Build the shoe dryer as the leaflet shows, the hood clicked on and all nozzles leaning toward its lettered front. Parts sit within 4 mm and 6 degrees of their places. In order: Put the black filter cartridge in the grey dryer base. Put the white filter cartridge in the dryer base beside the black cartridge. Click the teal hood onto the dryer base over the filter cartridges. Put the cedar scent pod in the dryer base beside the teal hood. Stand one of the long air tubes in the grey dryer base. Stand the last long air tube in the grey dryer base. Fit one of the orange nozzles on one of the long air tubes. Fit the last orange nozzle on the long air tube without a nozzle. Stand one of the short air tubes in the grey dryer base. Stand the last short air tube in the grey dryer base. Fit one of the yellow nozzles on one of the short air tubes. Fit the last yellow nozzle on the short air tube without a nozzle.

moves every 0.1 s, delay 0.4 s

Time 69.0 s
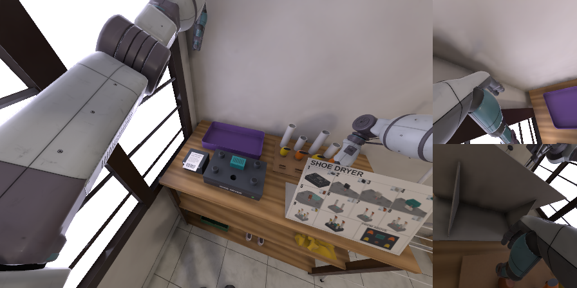C546 R648650353501600500422500437048t521524653i533592654m509592654e666546275 L482536448479594473509474404119t521514652i530370654m506370654e461520338

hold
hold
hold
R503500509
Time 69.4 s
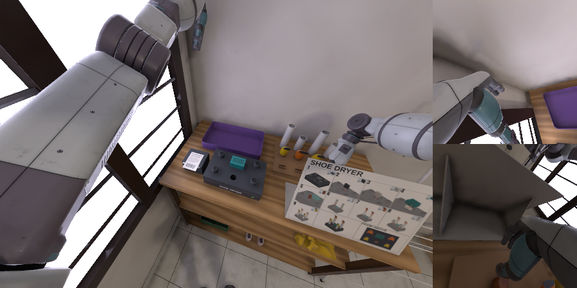C545 R645650354500600500422500437048t521524653i533592654m509592654e665546277 L482536448479594473509474404119t521514652i530370654m506370654e460520339

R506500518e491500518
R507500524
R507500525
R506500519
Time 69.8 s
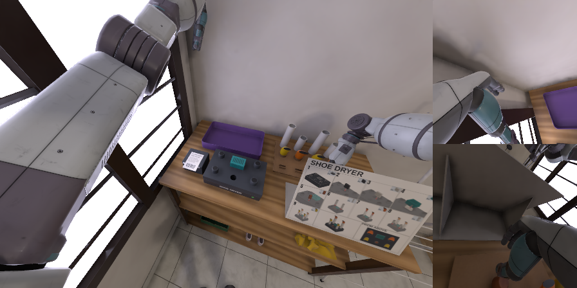C546 R645650354500600500422500437048t521524653i533592654m509593654e665546277 L482536448479594473509474404119t521514652i530370654m506370654e461520338

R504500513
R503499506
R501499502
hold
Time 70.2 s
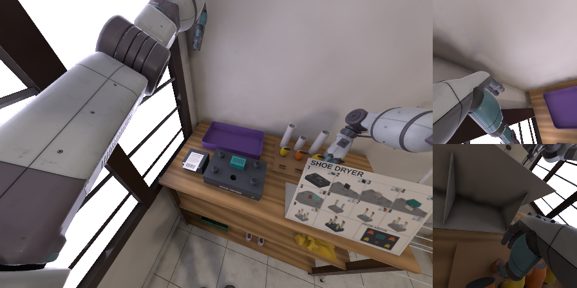C546 R648650364500600499422499437048t521524653i533592654m509593654e660547285 L482536448479594473509474404119t521514652i530370654m506370654e460520338

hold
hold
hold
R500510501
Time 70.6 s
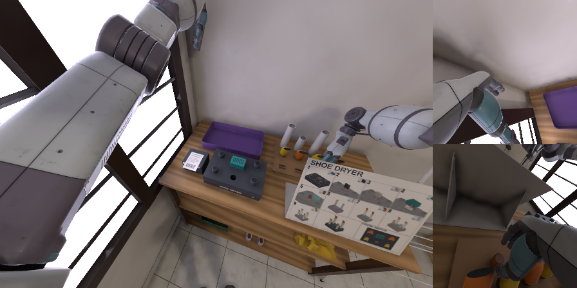C545 R649650367500600500422500437048t521524653i533592654m509593654e658548289 L482535448479594473509474404119t521514652i530370654m506370654e460520339

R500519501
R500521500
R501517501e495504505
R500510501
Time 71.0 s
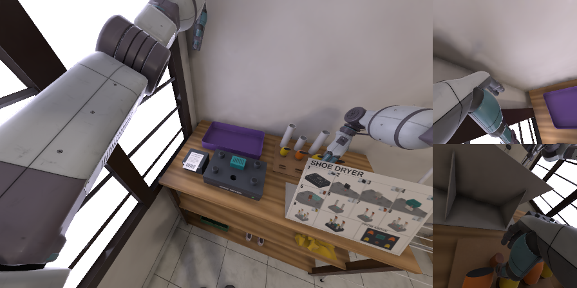C546 R649650367500600500422500437048t521524653i533592654m509593654e658548289 L482536448479594473509474404119t521514652i530370654m506370654e460520338

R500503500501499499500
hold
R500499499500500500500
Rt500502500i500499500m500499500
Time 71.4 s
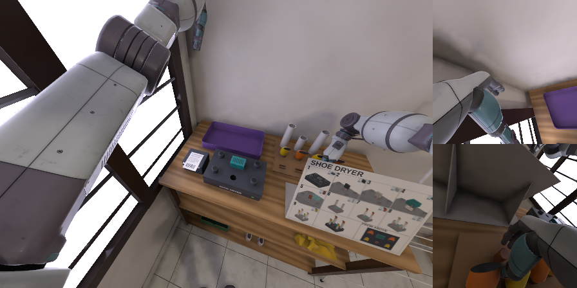C546 R649659367500600499422500437048t521524653i533592654m509593654e656552292 L482536448479594473509474404119t521514652i530370654m506370654e460520338

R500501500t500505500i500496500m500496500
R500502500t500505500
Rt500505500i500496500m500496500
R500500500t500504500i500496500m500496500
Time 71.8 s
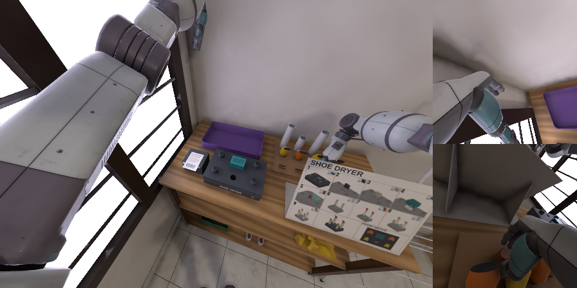C545 R649659367500600500423500437048t521524653i533592654m509593654e656552292 L482535448479594473509474404119t521514652i530370654m506370654e460520339

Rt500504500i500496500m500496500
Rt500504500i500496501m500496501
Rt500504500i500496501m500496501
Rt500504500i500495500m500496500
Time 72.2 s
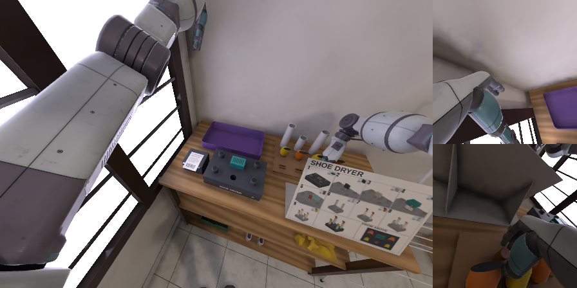C546 R649659367500600500423500437037t522530653i533587654m509588654e656552292 L482536448479594473509474404119t521514652i530370654m506370654e460520338

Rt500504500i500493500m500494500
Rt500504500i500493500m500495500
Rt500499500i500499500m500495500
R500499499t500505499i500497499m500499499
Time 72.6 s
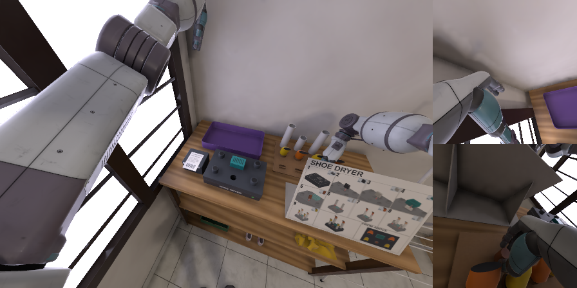C546 R649659367500600500423500437028t522534653i533582655m509583655e656552292 L482536448479594473509474404119t521514652i530370654m506370654e460520338

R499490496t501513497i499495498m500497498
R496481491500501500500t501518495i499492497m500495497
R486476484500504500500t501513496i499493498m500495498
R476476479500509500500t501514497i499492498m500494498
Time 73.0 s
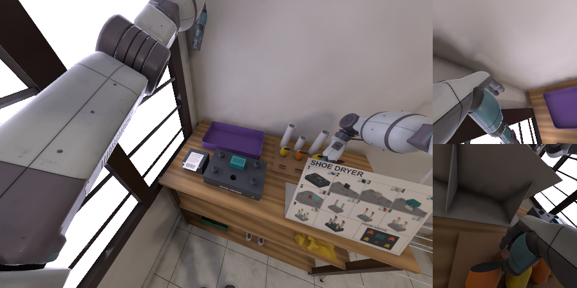C545 R649659367500600500423500437024t521534654i534578655m509578655e656552292 L482536448479594473509474404119t521514652i530370654m506370654e460520338

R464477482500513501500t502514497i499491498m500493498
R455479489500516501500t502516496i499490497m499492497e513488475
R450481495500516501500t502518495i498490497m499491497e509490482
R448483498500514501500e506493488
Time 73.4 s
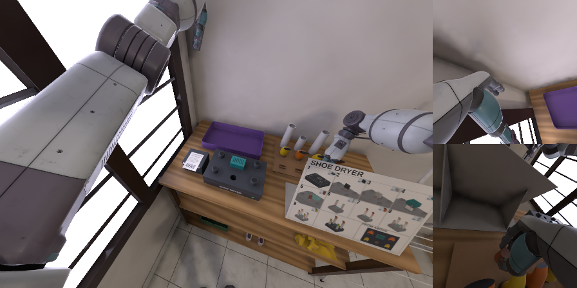C546 R644651362501600500420501440021t521537653i534578655m509579654e660548285 L482536448479594473509474404119t521514652i530370654m506370654e460519338

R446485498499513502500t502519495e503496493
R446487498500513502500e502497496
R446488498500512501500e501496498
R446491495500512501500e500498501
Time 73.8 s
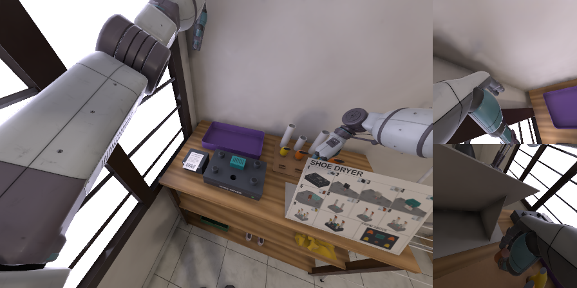C545 R625642357502600501409502459021t521537653i534577655m509578654e667543274 L482536448479594473509474404119t521514652i530370654m506370654e460519339

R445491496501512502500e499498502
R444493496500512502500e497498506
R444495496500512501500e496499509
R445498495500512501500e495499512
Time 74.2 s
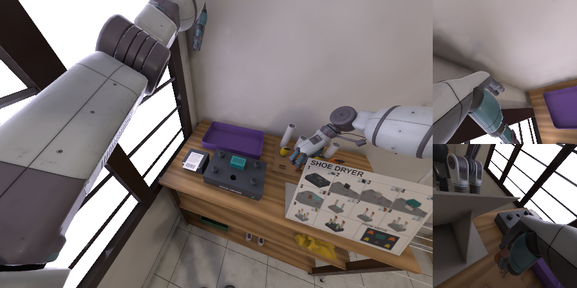C545 R602636356502600500403502477021t521537653i534578655m509578655e667541272 L482536448479594472509474404119t521514652i530370654m506370654e460520339

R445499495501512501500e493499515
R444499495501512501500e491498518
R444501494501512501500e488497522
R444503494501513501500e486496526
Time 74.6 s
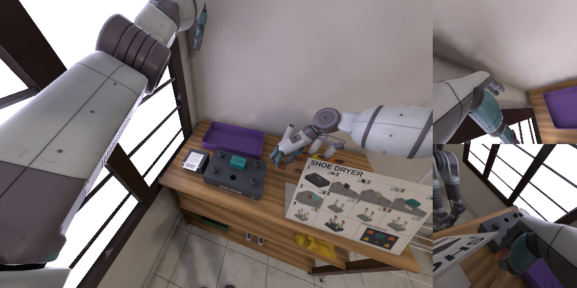C545 R578634354502600499400502495021t521537653i534578655m509578655e666540275 L482536448479594473509474404119t521514652i530370654m506370654e461519338

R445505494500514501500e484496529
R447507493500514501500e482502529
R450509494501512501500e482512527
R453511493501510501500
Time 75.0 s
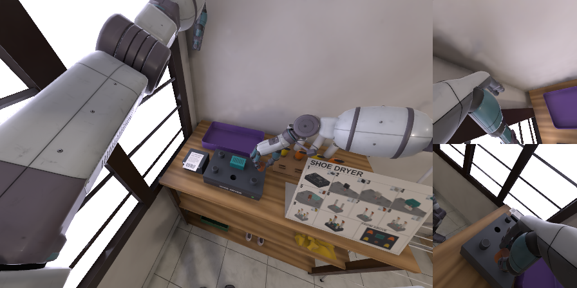C545 R555634351502600500401502513021t521537653i534578655m509578655e662539283 L481536448479594473509474404119t521514652i530370654m506370654e461519339

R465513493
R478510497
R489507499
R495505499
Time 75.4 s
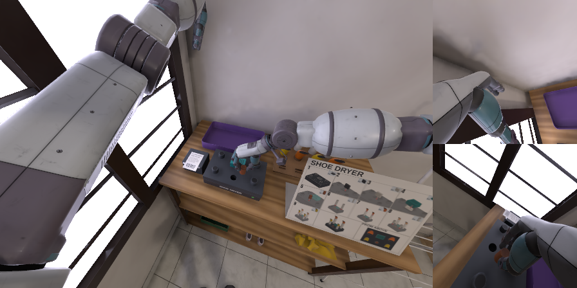C546 R533637348501600499405501532020t521537653i534578655m509578655e655539295 L482535448479594473509474404119t521514652i530370654m506370654e461519338

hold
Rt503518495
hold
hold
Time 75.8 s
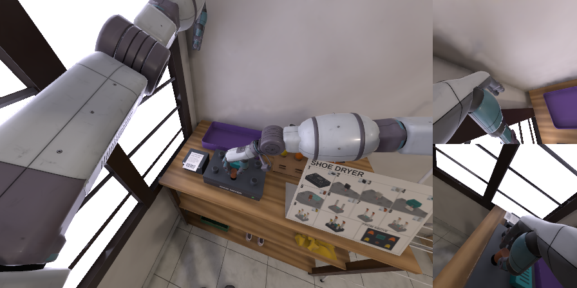C546 R524640346501600500406501535020t521537653i534578655m509578655e649544302 L482535448479594473509474404119t521514652i530370654m506370654e460520338

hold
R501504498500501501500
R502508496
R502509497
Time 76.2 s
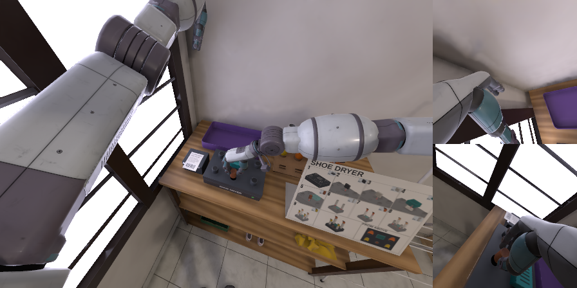C546 R524640346500600500406501535021t522537653i534578655m509578655e648544303 L482535448479594473509474404119t521514652i530370654m506370654e460520338

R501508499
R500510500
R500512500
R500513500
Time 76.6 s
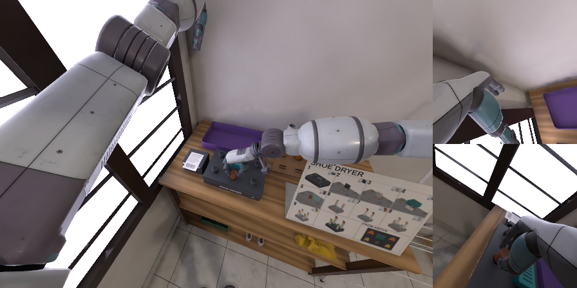C546 R524643345500600500407500536021t522537654i534578655m509578655e649546302 L482535448479594473509474404119t521514652i530370654m506370654e460520338

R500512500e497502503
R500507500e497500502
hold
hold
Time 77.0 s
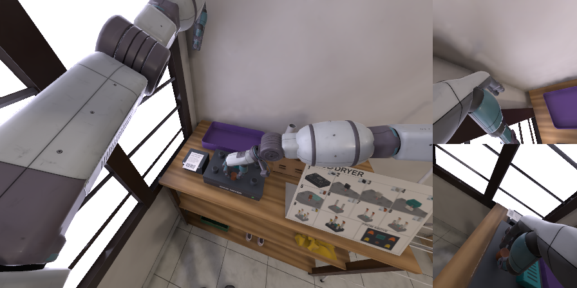C546 R524647345500600500407500536021t522537654i534578655m509578654e649548302 L482535448479594473509474404119t521514652i530370654m506370654e460520338

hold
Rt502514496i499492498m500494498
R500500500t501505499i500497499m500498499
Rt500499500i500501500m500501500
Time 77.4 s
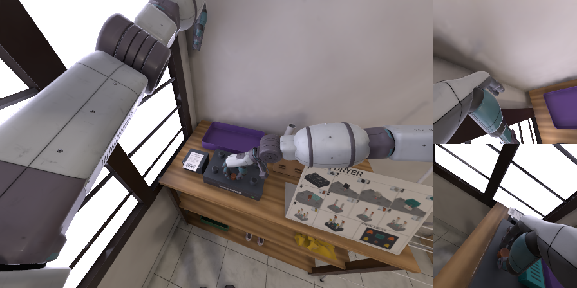C545 R524650346500600500407500536020t522537653i534578655m508578654e648549303 L482536448479594473509474404119t521514652i530370654m506370654e461519339

hold
Rt500499500i499501500m500501500
Rm500501500
Rt500497500i500503500m500503500
R501498500t500494500i500508500m500507500
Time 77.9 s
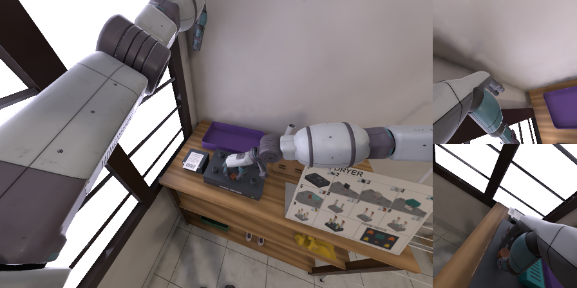C546 R524650346500600500407500536022t522536654i534579655m509579655e648549303 L482536448479594473509474404119t521514652i530370654m506370654e461520338

R502487501t500491499i500511499m500509499
R507476503t500490500i500510500m500510500
R521473508t500490500i500509500m500510500
R537478513t500491500i500508500m500509500
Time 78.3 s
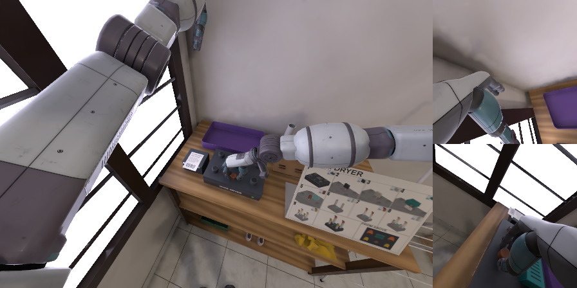C546 R524650346500600500407500536026t522534654i534580655m508581655e648549303 L482536448479594473509474404119t521514652i530370654m506370654e461520338

R546483517499502500500
R549486519499504500500e520490471
R549487520500504500500e518491472
R549488521500503500500e516494473
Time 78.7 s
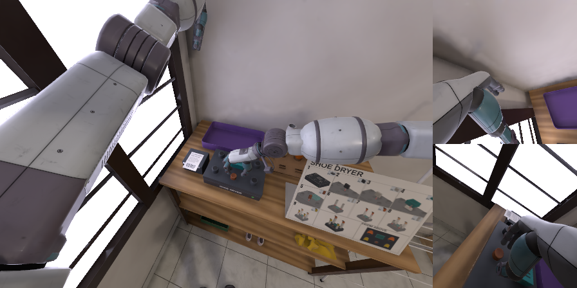C546 R529642347500600500407500536049t522523653i534593655m509593655e652544299 L482536448479594473509474404119t521514652i530370654m506370654e461519338

R548489521500503500500
R549490520500503499500
R549492520500503499500
R549491521500503499500
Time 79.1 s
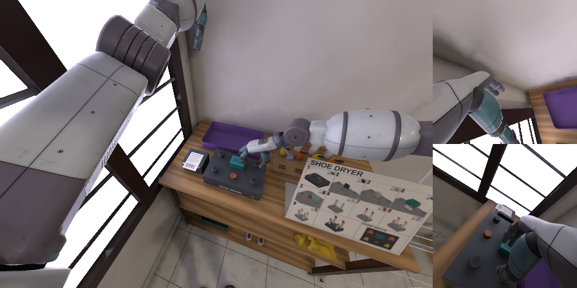C545 R549635355499600500408499539060t521518653i534598655m509599654e660539286 L482536448479594473509474404119t521514652i530370654m506370654e460520338

R549491521500503499500e505497488
R549491521500503499500e504496490
R548492521500503500500e503498492
R549493521500503500500
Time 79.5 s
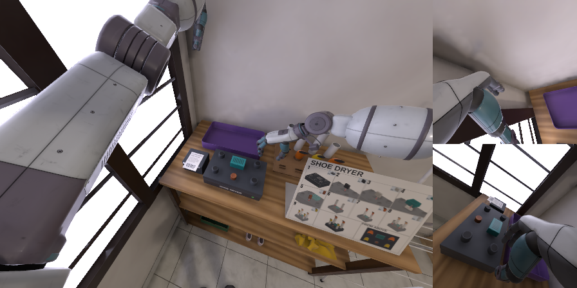C545 R570630364499600500410499543060t521518653i534598655m509599654e666539275 L482536448479594473509474404119t521514652i530370654m506370654e460520339

R549492521500503499500
R549492521500503499500
R549492522500503499500
R549493521500503499500e498498506
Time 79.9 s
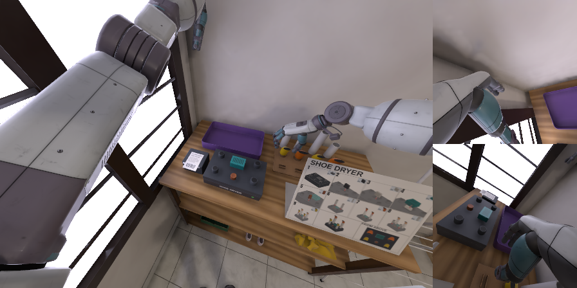C546 R592627374499600500412499547060t521518653i534598655m509599654e668539270 L482536448479594473509474404119t521514652i530370654m506370654e461519338

R548493521500503499500e497497508
R548493521500504499500e497499508
R549493521500504499500e495500512
R549494521500504499500e494501514
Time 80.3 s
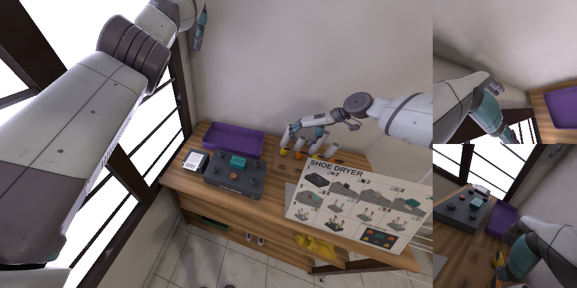C546 R613623384499600500414500551060t521518653i534598655m509599654e669539269 L482536448479594473509474404119t521514652i530370654m506370654e460520339

R546493521e492500516
R542498517500502499500e491502518
R531500515
R521502510
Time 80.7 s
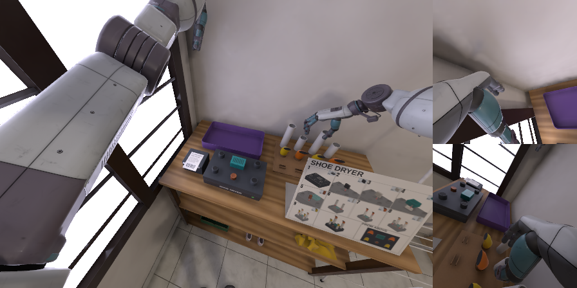C545 R635620392500600499417500555060t521518653i534598655m509599654e667539273 L481536448479594472509474404119t521514652i530370654m506370654e460520339

R510503504
R504501501
hold
hold
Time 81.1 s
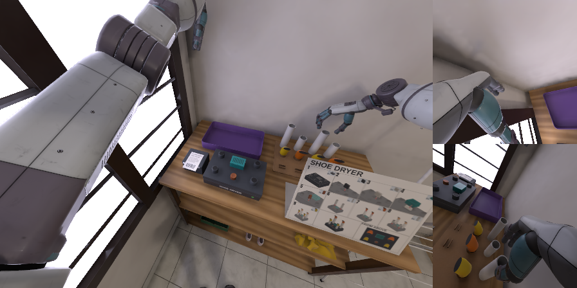C546 R652618401499600500418499558060t521518653i534598655m509599654e663540281 L482536448479594473509474404119t521514652i530370654m506370654e460519338

R499501500
hold
hold
hold
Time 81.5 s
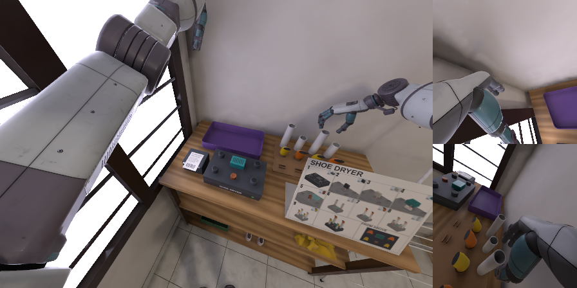C546 R655619402500600500418500558060t521518653i534598655m509599654e662540283 L482536448479594473509474404119t521514652i530370654m506370654e461519338

R499508501
R498516501
R499521501
R501520502
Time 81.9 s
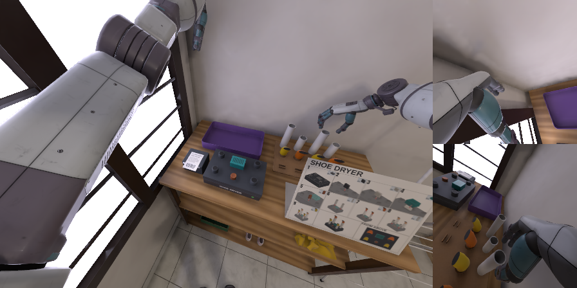C546 R655619402500600500418500558060t521518653i534598655m509599654e662540283 L482536448479594473509474404119t521514652i530370654m506370654e461520338

R501518501
R500514500
R500507499
hold
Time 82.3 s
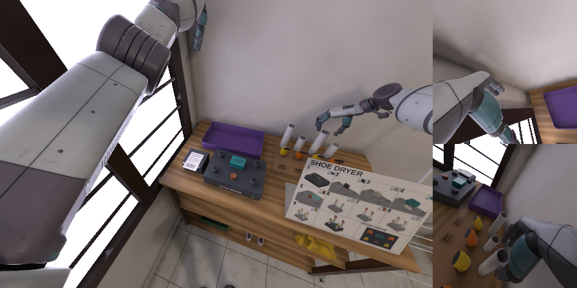C545 R655625402500600500418500558060t521518653i534598655m509599654e661543284 L482536448479594473509474404119t521514652i530370654m506370654e461520339

hold
hold
R500502500t500504500i500498500m500499500
Rt500507500i500495500m500495500
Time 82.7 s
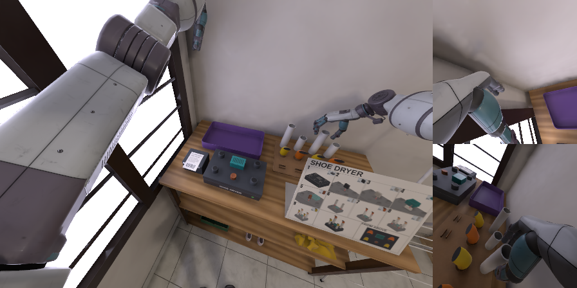C546 R655631402500600500418500558060t521518653i534598655m509599654e661545285 L482536448479594473509474404119t521514652i530370654m506370654e460520338

Ri500495500
Rt500504500i500495500m500495500
R500500500t500503500i500495500m501495500
Rt500503500i500495500m501495500
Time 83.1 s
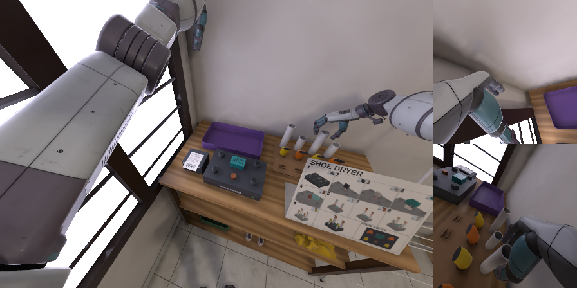C545 R655631402500600500418500558060t522518653i534598655m509599654e661546285 L482536448479594473509474404119t521514652i530370654m506370654e461520339

Rt500503500i500495500m500495500
Rt500504500i500495500m500495500
Rt500504500i500495500m500495500
Rt500504500i500495500m500495500
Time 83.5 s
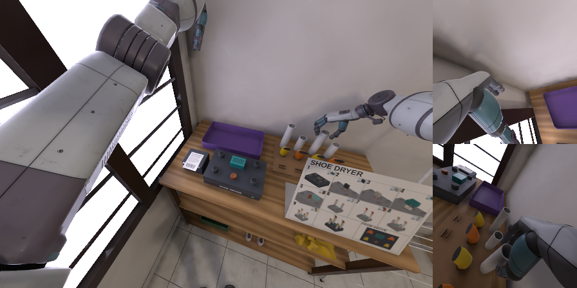C545 R655631402500600500418500558047t522525653i534591655m509592654e661546285 L482536448479594473509474404119t521514652i530370654m506370654e461519339

Rt499500500i500499500m499500500
R500499500t500508498i499497499m500497499e500495500
R499491500t501516496i499493498m500494498
R498481500t502522494i499490497m500491496
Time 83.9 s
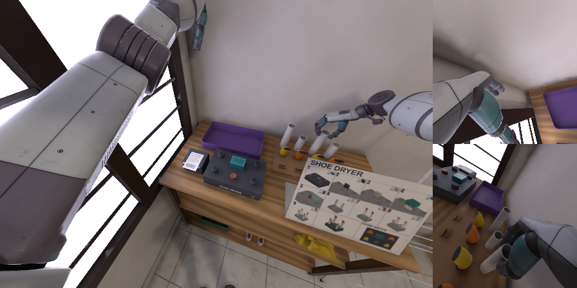C546 R655631402500600500418500558037t522528653i534585655m509586654e661546285 L482536448479594473509474404119t521514652i530370654m506370654e461520338

R494471495t502520495
R489465490i499488497m499489496
R478463484t501520495m499490497
R468464481500499500500
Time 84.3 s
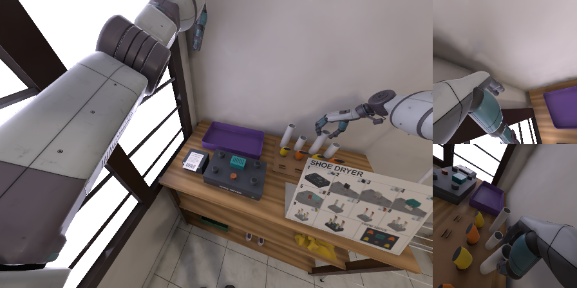C546 R655630402500600500418500558034t522530653i533584655m509585654e661544285 L482536448479594473509474404119t521514652i530370654m506370654e460520338

R459467483500497500500e509487480
R454472486499496501500e505488487
R449477490499496501500e502492495
R448483492499497501500e500495500
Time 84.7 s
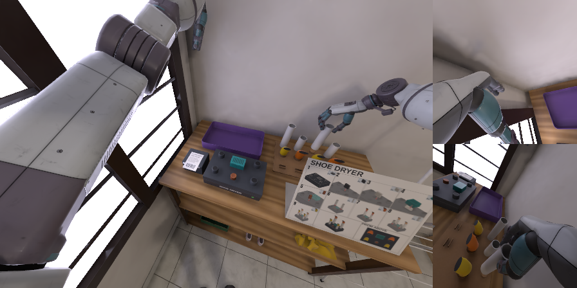C546 R649616398501600500418500558033t522531653i534584654m509584654e665539277 L482536448479594473509474404119t521514652i530370654m506370654e460519338

R446487495500497501500e498496505
R445489495500497501500e497495508
R444492495500497501500e495496512
R444495496500497501500e494497514
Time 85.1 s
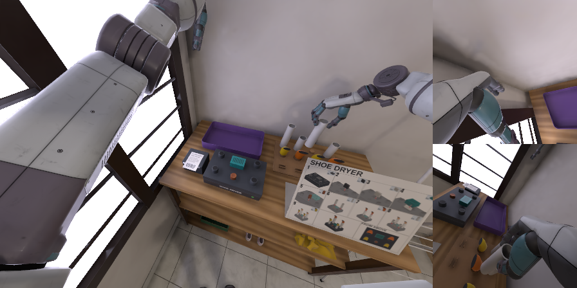C545 R630603392501600500416501554033t522531653i534583654m508584654e668534271 L482536448479594473509474404119t521514652i530370654m506370654e461519339

R444496497500497501500e492495516
R444501494499497500500e491496518
R444500495500497501500e490496520
R444502495500497501500e488496522
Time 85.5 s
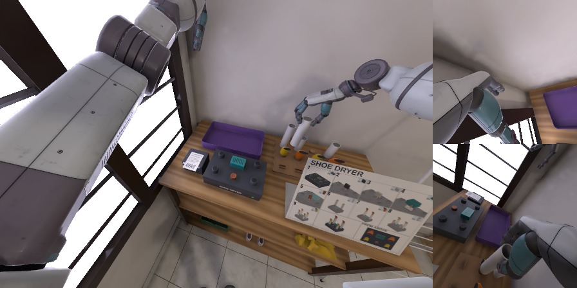C545 R606599389501600500414501550033t522531653i534583654m508584654e667532274 L482536448479594472509474404119t521514652i530370654m506370654e460520339

R444503496500497501500e486496524
R444502496500497501500e484495525
R445505495500497500500e482496527
R444505495501497500500e480496529
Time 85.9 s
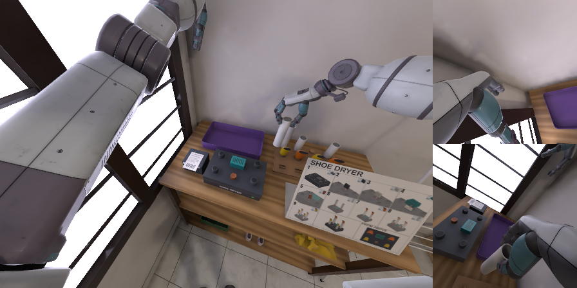C545 R582598387501600500411501546033t521531653i534583654m508584654e663530282 L482535448479594473509474404119t521514652i530370654m506370654e460520338

R444504496500497501500e478495530
R444505496500496501500e476496530
R445505497501496500500e473496530
R445506496500497500500e471496530
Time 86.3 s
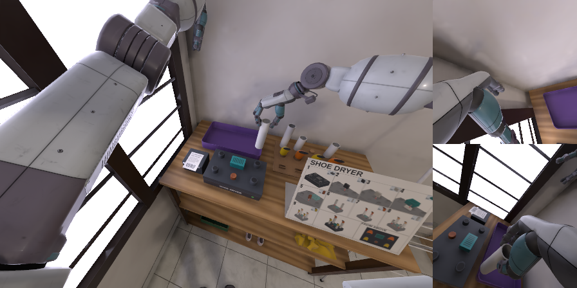C545 R557600385501600499409501542033t521531653i534583654m508584654e656528293 L481536448479594473509474404119t521514652i530370654m506370654e461519339

R448508495500497501500e471497529
R453508496e473498525
R466507498e480499518
R480505499
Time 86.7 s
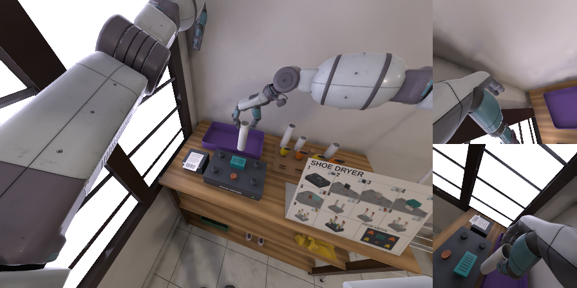C546 R533602383501600500407501538033t521531653i534583654m508584654e645526306 L482535448479594473509474404119t521514652i530370654m506370654e460519338

R491505498
R497501499
hold
hold
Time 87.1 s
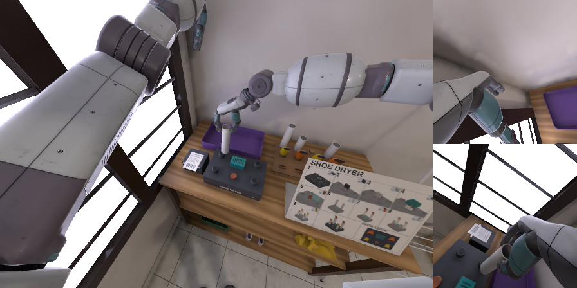C546 R513605381501600500406501535033t521531653i534583654m508584654e633524317 L482535448479594473509474404119t521514652i530370654m506370654e461519338

R499501500
hold
hold
hold
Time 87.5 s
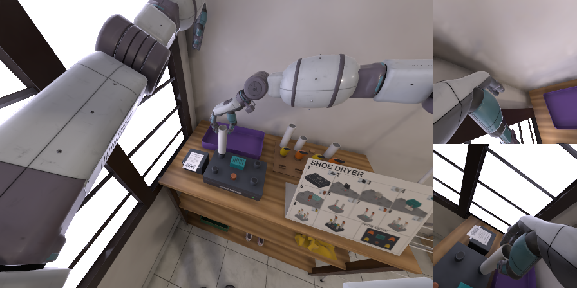C546 R510606381500600500406500535033t521531653i534583654m508584654e631525319 L482535448479594473509474404119t521514652i530370654m506370654e460520338

hold
R501503498
R501508497
R501510498
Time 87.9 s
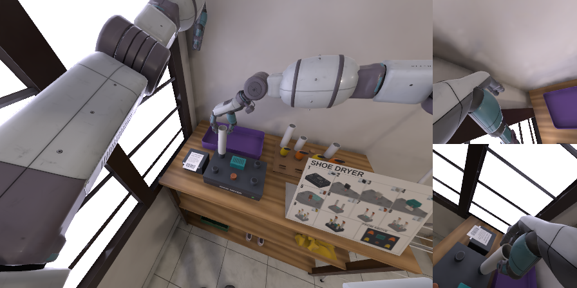C546 R510606380500600500406500535033t521531653i534583654m508584654e631525319 L482536448479594473509474404119t521514652i530370654m506370654e460520338

R501509500
R500510500
R500512500
R500513500
